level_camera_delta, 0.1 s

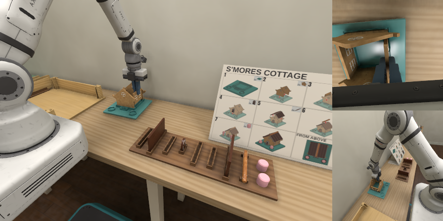R -154 358 773, 0 100 0, 94 0 -34, 6. Camera 448, -1 52 85, 100 1 0

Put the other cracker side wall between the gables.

R501514500499500500501
